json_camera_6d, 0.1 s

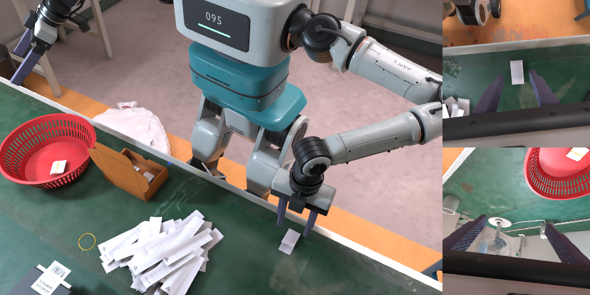R -553 -225 1030, -68 62 39, 28 72 -64, 128. L 178 189 923, 1 67 74, 89 33 -31, 56. Base. Camera 881, -1 -67 -74
{"right": {"position": [-0.553, -0.225, 1.030], "rotation": [0.675, 0.323, 0.664, 0.284, 0.717, -0.637], "gripper": 0.128}, "left": {"position": [0.178, 0.189, 0.923], "rotation": [0.457, -0.666, 0.589, 0.889, 0.334, -0.312], "gripper": 0.056}, "base": [0.000, 0.000, 0.000]}

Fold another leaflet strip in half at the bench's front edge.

{"right": {"position": [-0.553, -0.225, 1.030], "rotation": [0.675, 0.323, 0.664, 0.284, 0.717, -0.637], "gripper": 0.128}, "left": {"position": [0.178, 0.192, 0.926], "rotation": [0.237, -0.725, 0.646, 0.971, 0.170, -0.166], "gripper": 0.034}, "base": [0.000, 0.000, 0.000]}
